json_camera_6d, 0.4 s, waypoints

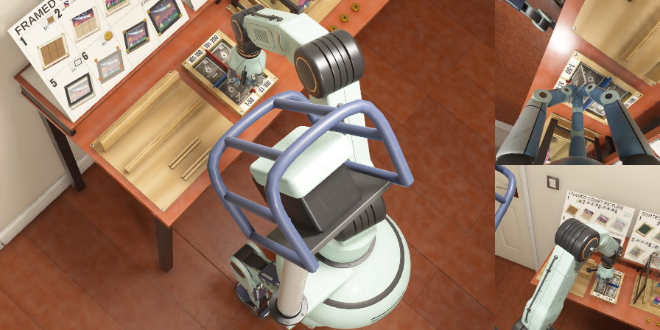R -6 -218 1752, -6 39 92, -77 -61 21, 0, tips 0 -9 146, 6 4 146, -6 3 146. Base. Camera 1675, 10 -34 -94
{"arm": {"position": [-0.006, -0.218, 1.752], "rotation": [-0.638, 0.693, -0.335, -0.767, -0.607, 0.207], "gripper": 0.000, "thumb": [0.000, -0.009, 0.146], "index": [0.006, 0.004, 0.146], "middle": [-0.006, 0.003, 0.146]}, "base": [0.000, 0.000, 0.000]}

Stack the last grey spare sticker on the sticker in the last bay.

{"arm": {"position": [-0.007, -0.209, 1.781], "rotation": [-0.640, 0.694, -0.330, -0.767, -0.607, 0.208], "gripper": 0.000, "thumb": [0.000, -0.001, 0.142], "index": [-0.004, -0.002, 0.140], "middle": [0.005, -0.002, 0.140]}, "base": [0.000, 0.000, 0.000]}
